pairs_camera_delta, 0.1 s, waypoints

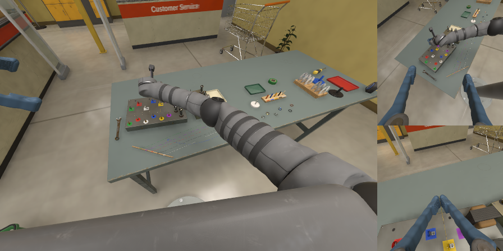R -201 -256 808, -7 -33 94, 99 -12 3, 0. L -371 -93 277, 36 -3 93, 66 71 -23, 124. Camera 618, 0 -60 -80

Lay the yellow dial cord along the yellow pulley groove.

R: position x=+1 y=+20 z=+33 rotation rx=-0.1 ry=-0.2 rz=-0.1 | L: position x=+0 y=+0 z=+0
